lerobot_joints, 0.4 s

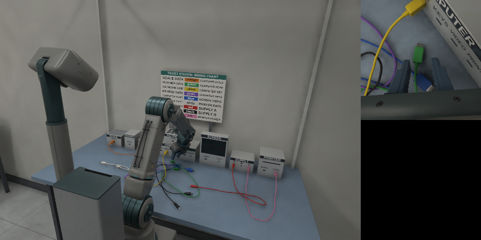R joints 2 26 -3 104 37 44 -90, 599 42 51, 22 37 -90, 86 -52 0, 31. Torso joints 394. Base. Camera -502 -355 701, 89 30 -33, 33 -94 3
{"j1.pos": 2.5, "j2.pos": 25.8, "j3.pos": -3.1, "j4.pos": 104.4, "j5.pos": 36.7, "j6.pos": 44.0, "j7.pos": -89.6, "grip.pos": 28, "t1.pos": 393.7, "forward.pos": 0.0, "left.pos": 0.0, "turn_left.pos": 0.0}

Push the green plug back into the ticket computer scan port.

{"j1.pos": -8.6, "j2.pos": 26.7, "j3.pos": -10.7, "j4.pos": 102.7, "j5.pos": 25.8, "j6.pos": 43.2, "j7.pos": -68.1, "grip.pos": 28, "t1.pos": 393.6, "forward.pos": 0.0, "left.pos": 0.0, "turn_left.pos": 0.0}
